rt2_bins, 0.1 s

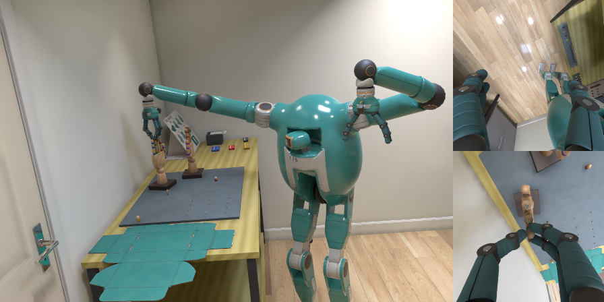R 350 -709 1135, 2 2 -100, -13 99 2, 4, tips 0 -11 145, 12 9 145, -12 10 146. L 368 348 1178, 0 0 -100, 0 -100 0, 126, tips 0 75 145, 12 -74 147, -12 -74 147. Base. Camera 1791 761 1560, -79 -56 -26, -56 82 -11

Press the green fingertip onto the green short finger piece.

0 128 128 128 128 128 128 238 128 126 128 128 129 128 128 129 128 128 128 128 128 128 128 0 128 128 128 128 128 128 128 128 128 128 128 128
